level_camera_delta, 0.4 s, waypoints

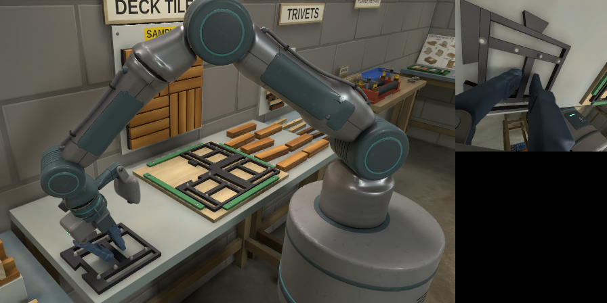R -223 561 645, 25 93 28, 61 -37 70, 19. Base. Camera 582, 2 43 90, 100 -5 0

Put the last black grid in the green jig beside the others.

R500512500500500500500 B500500500
